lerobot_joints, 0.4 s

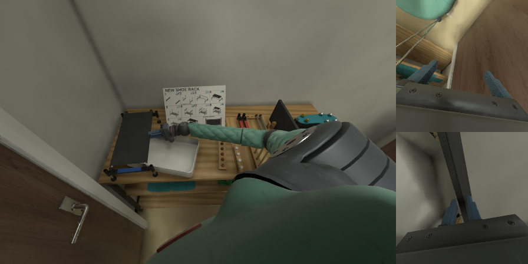R joints 18 45 -43 94 139 -25 -8, 755 -190 922, 52 84 -15, 8 12 99, 24. L joints -57 34 -15 122 -18 -34 38, 155 298 697, 49 -6 -87, 21 98 5, 110. Torso joints 897. Base. Head -38 50. Camera 114 -49 1653, 51 -40 -77, -62 -79 0
{"right_j1.pos": 18.1, "right_j2.pos": 44.6, "right_j3.pos": -43.2, "right_j4.pos": 93.7, "right_j5.pos": 138.7, "right_j6.pos": -25.1, "right_j7.pos": -7.7, "right_grip.pos": 22, "left_j1.pos": -56.6, "left_j2.pos": 33.9, "left_j3.pos": -15.2, "left_j4.pos": 121.6, "left_j5.pos": -18.1, "left_j6.pos": -34.3, "left_j7.pos": 37.5, "left_grip.pos": 100, "t1.pos": 897.5, "forward.pos": 0.0, "left.pos": 0.0, "turn_left.pos": 0.0, "pan.pos": -38.2, "tilt.pos": 49.8}

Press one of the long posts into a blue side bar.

{"right_j1.pos": 17.2, "right_j2.pos": 47.2, "right_j3.pos": -42.6, "right_j4.pos": 95.8, "right_j5.pos": 140.4, "right_j6.pos": -25.0, "right_j7.pos": -8.0, "right_grip.pos": 22, "left_j1.pos": -56.7, "left_j2.pos": 33.9, "left_j3.pos": -15.2, "left_j4.pos": 121.6, "left_j5.pos": -18.1, "left_j6.pos": -34.2, "left_j7.pos": 37.6, "left_grip.pos": 100, "t1.pos": 897.5, "forward.pos": 0.0, "left.pos": -0.1, "turn_left.pos": 0.0, "pan.pos": -38.1, "tilt.pos": 49.8}
